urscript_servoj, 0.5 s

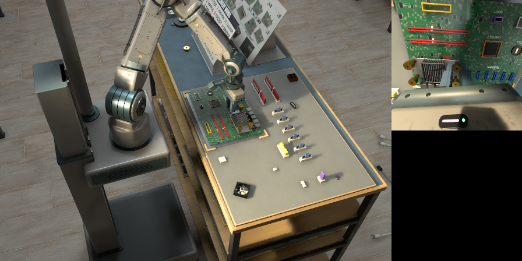R joints -50 43 -55 123 55 43 131, 471 44 72, 0 0 -100, -12 99 0, 17. Torso joints 542. Base. Camera -25 -1017 1257, 20 63 -75, 95 -32 -1
servoj([-0.8749, 0.7495, -0.9604, 2.1550, 0.9579, 0.7550, 2.2841])
rq_move(217)
set_torso([0.542])
set_base([0.000, 0.000, 0.0000])

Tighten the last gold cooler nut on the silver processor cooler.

servoj([-0.9528, 0.8423, -1.0813, 2.1538, 1.0632, 0.8533, 2.9286])
rq_move(255)
set_base([0.000, 0.000, -0.0002])
